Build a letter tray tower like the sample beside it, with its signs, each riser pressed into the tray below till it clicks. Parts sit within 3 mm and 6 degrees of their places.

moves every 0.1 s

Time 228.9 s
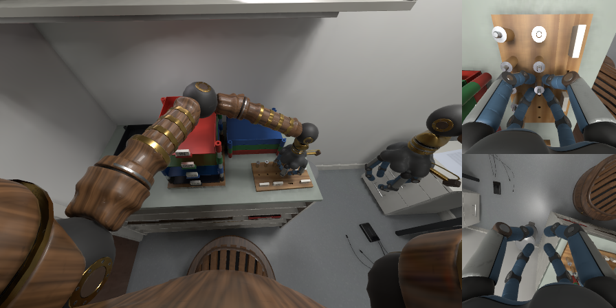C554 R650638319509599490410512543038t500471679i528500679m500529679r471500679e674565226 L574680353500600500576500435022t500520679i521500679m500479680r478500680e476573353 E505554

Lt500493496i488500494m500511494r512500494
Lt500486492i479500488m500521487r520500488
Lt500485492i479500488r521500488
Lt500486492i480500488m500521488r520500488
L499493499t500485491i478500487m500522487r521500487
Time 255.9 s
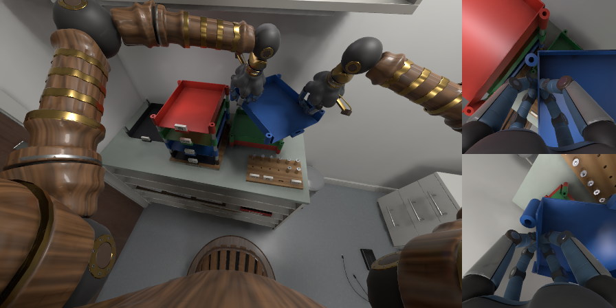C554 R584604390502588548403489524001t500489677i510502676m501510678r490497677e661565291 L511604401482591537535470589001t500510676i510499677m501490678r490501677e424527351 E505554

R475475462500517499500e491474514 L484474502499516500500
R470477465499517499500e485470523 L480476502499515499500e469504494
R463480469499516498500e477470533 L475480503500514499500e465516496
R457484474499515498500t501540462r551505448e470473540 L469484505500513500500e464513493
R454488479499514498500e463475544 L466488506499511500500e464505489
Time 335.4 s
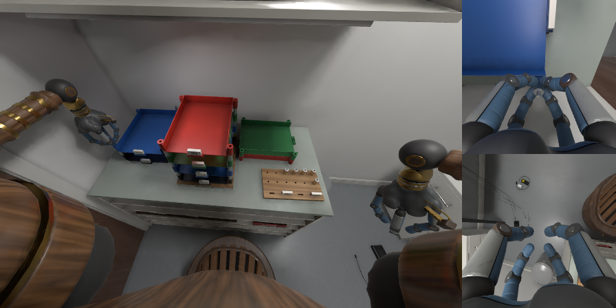C554 R647644280527587458440549563038t500471679i529500679m500529679r471500679e672537226 L345652380501600500567499425013t500516677i516500678m500483677r484501678e336578276 E505554

L501513499
L500512499i468499478m500529480r531499478
L500512499
hold
hold
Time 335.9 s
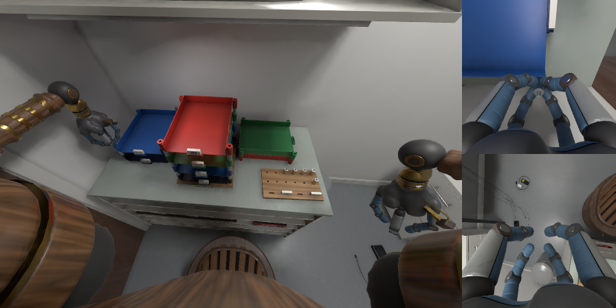C553 R647644281527587458440549563038t500471679i529500679m500529679r471500679e671537228 L344653380500600500567500425012t500516677i516500678m500484677r484501677e335578277 E505554

L500507499t500484491i475500485m500523486r524499485
L500503499t500494497i491500496m500508496r509500496
L500502499t500501500i501500500m500499500r499500500
L500501499500500500500
L500491499t500501499i502500499m500498499r499500499
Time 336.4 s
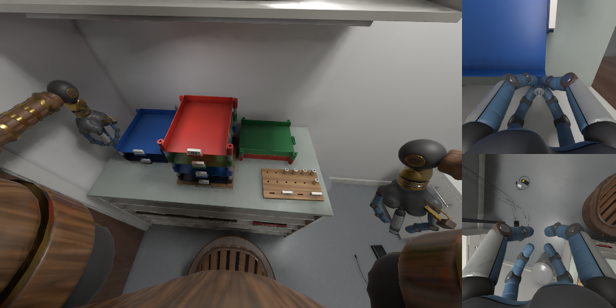C554 R647644280527587458440549563038t500471679i529500679m500529679r471500679e672537227 L345653380500600500567500425016t500518678i518501678m500482677r482501678e336578276 E505554

L500478499t500502499i502500499r499500499
L501465499t500505500i506500500m500494500r494500500
L504459498t500511500i510499500m500490501r488499500
L515460494500500499500t500509501i509499501m500491502r490499501e499484500
L529463491501500498500m500493502
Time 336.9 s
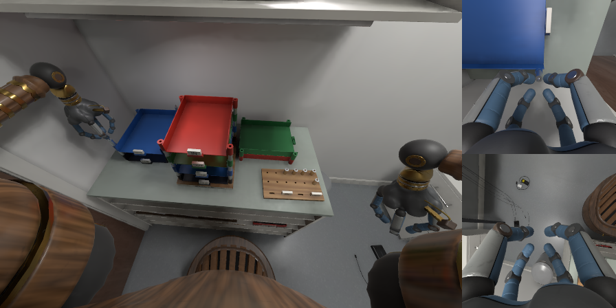C554 R647644280527587458440549563038t500471679i529500679m500529679r471500679e672537226 L348635379501600500567500425034t500528678i526500678m500474677r473500678e335569275 E505554

L538468488i503500501
L543472486501501498500r499500501
L546475486
L548477486500501498500
L549479487501501497500
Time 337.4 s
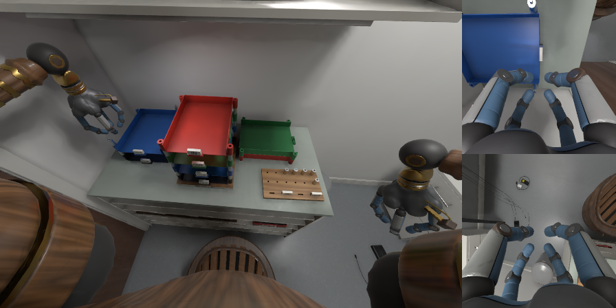C554 R647644280527587458440549563038t500471679i529500679m500529679r471500679e672537227 L371620373503600503566500425039t500529678i529500679m500471679r470500679e334562273 E505554

L549480487
L549480488501500498500i501500500
L550480488500500497500e504493514
L550480488500500497500e505494517
L550481489501501498500
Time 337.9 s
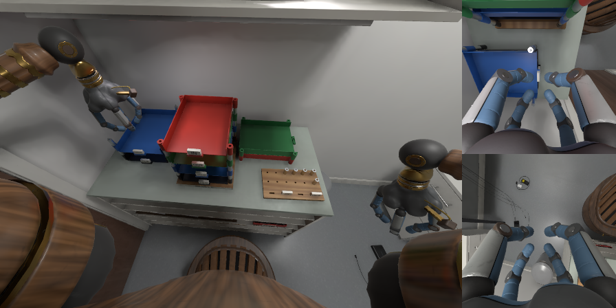C554 R647644280527587458440549563038t500471679i529500679m500529679r471500679e672537227 L399609366506600505566500425039t500529678i530500679m500471679r470500679e336557279 E505554

L550481490
L551481491500500498500
L551481492500500498500
L550482492
L551483492500500498500
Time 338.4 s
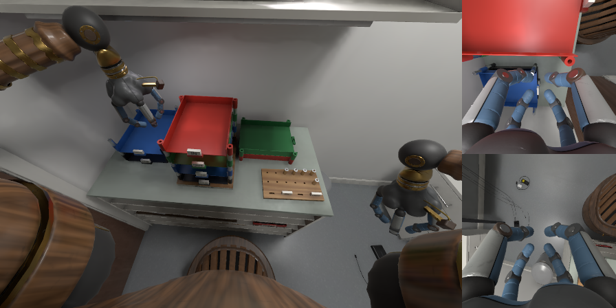C554 R647644280527587458440549563038t500471679i529500679m500529679r471500679e672537227 L426599362507600506565500424039t500529678i530500679m500471679r470500679e342548293 E505554

L551484493
L551486494
L552488494500500499500
L552491494501500498500
L552493494
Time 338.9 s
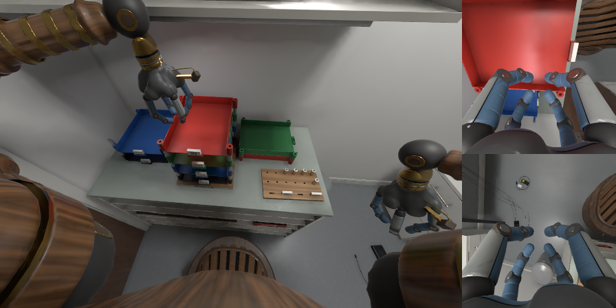C554 R647644280527587458440549563038t500471679i529500679m500529679r471500679e671537226 L456592359508599507566500425039t500529678i530500679m500471679r470500679e356538312 E505554

L552496494500500498500
L553499494500499498500
L552502494500499498500
L551504494
L551507494499500498500
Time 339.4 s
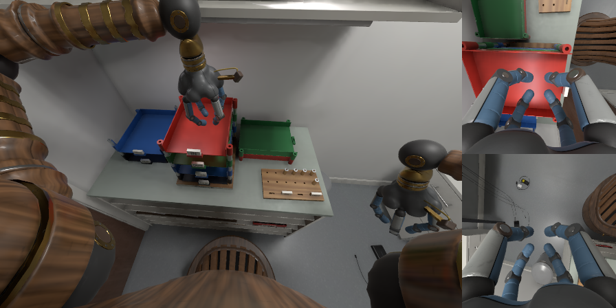C554 R647644280527587458440549563038t500471679i529500679m500529679r471500679e671537226 L485592357509599507567499425039t500529678i530500679m500471679r470500679e377532331 E505554

L551510493499500497500
L550513493
L548515494500500498500
L548517493
L548519493
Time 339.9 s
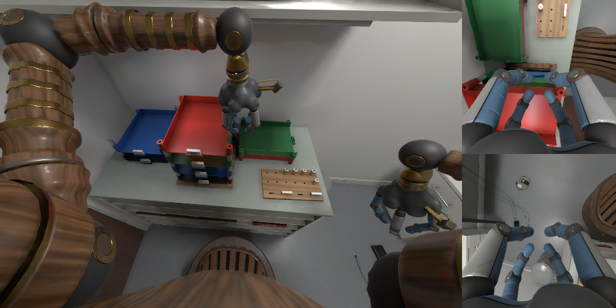C554 R647644280527587458440549563038t500471679i529500679m500529679r471500679e671537226 L514600354511599505567496426039t500529678i530500679m500471679r470500679e402532346 E505554

L547522493499500499500
L545524493
L544526493
L543527493500499500500
L542529493499499500500
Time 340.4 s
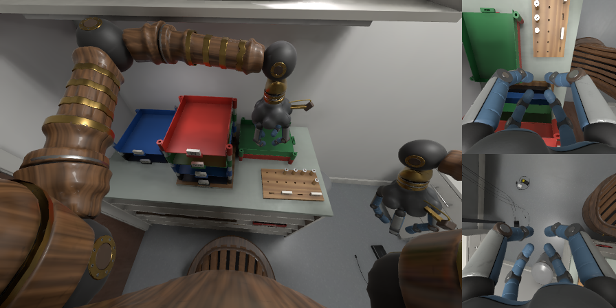C554 R646644280527587458440549563038t500471679i529500679m500529679r471500679e671537226 L540614350511599503567495426039t500529678i530500679m500471679r470500679e429538355 E505554

L542530493499500500500
L541532492499500501500
L541533492500500501500
L540533493500500501500
L539533493500500501500
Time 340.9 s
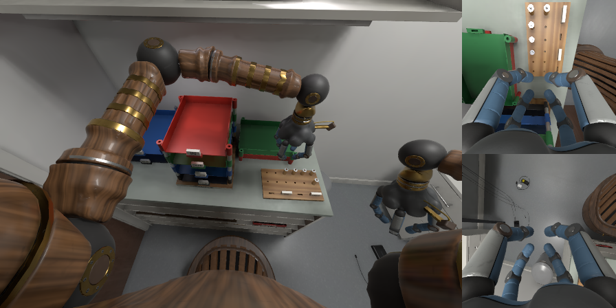C554 R646644280527587458440549563038t500471679i529500679m500529679r471500679e671537226 L564632346507600501568496427039t500529678i530500679m500471679r470500679e456548357 E505554

L539534493500500501500
L539534493500500501500
L539534493500500501500
L540533493500500501500
L540533493500500501500
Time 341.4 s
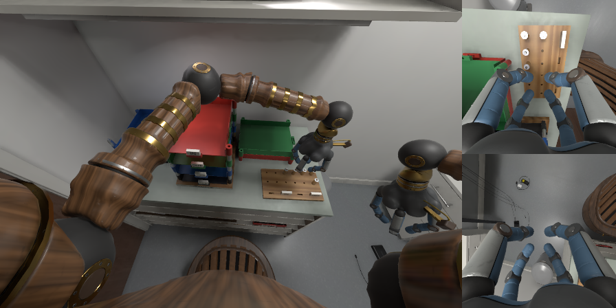C554 R646644280527587458440549563038t500471679i529500679m500529679r471500679e670537226 L587650342503600499568497427039t500529678i530500679m500471679r470500679e482560352 E505554

L539533493500500501500
L539530493501500501500
L536527494
L527521496501500500500
L517513498501500500500
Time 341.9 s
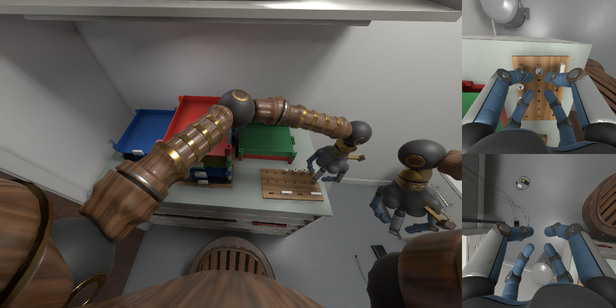C554 R646644280527587458440549563038t500471679i529500679m500529679r471500679e670537227 L607666339500600499568499427039t500529678i530500679m500471679r470500679e505572339 E505554

L507506500
L500501500
hold
hold
hold
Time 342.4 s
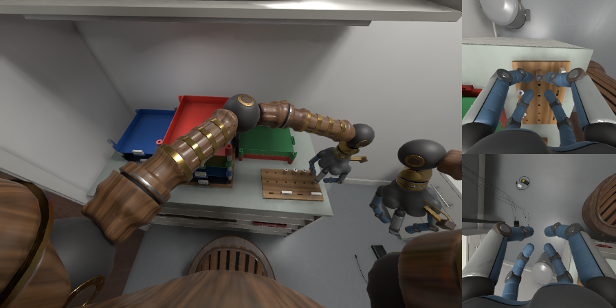C554 R646644280527587458440549563038t500471679i529500679m500529679r471500679e670537227 L610668339500600499568499427039t500529678i530500679m500471679r470500679e507573338 E505554

hold
L498499499
hold
L498499499
hold
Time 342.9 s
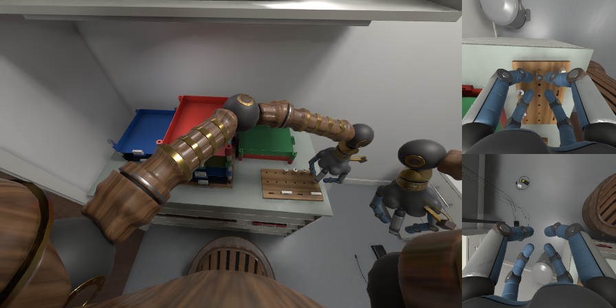C554 R646644280527587458440549563038t500471679i529500679m500529679r471500679e670537227 L609668339500600499568499427039t500529678i530500679m500471679r470500679e507573338 E505554

hold
L498505498
L498511498501501500500
L499518498
L499523498
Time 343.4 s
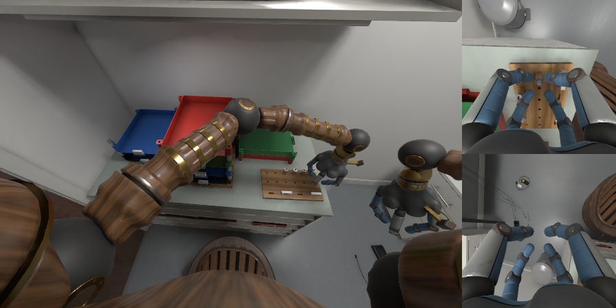C554 R646644280527587458440549563038t500471679i529500679m500529679r471500679e670537227 L609674338500600500567500426039t500529678i530500679m500471679r470500679e508576337 E505554

L499523499
L499518499
L499509499
hold
hold
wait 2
